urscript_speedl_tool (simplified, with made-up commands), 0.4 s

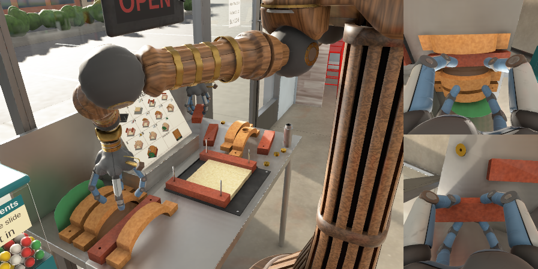R -44 688 1769, 4 100 0, -79 3 -61, 73, tips 0 -46 178, 45 -2 178, -2 47 178, -47 3 178. L -294 631 865, 0 100 0, 25 0 -97, 90, tips 0 55 179, 54 0 179, 0 -55 179, -55 1 179. Base. Camera 787, -2 43 90, 100 4 0

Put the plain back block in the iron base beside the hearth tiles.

right: speedl(in_tool([0.067, 0.047, -0.200, 0.00, 0.00, 0.00]), a=5)
right: rq_move(179)
right: set_thumb([0.000, 0.000, 0.000])
right: set_index([0.000, 0.003, -0.001])
right: set_middle([0.000, 0.000, 0.000])
right: set_ring([0.000, -0.003, 0.000])
left: speedl(in_tool([0.000, 0.000, 0.000, 0.00, 0.00, 0.00]), a=5)
left: rq_move(138)
left: set_thumb([0.000, 0.000, 0.000])
left: set_index([0.000, 0.000, 0.000])
left: set_middle([0.000, 0.000, 0.000])
left: set_ring([0.000, 0.000, 0.000])
set_base([0.000, 0.000, 0.000])
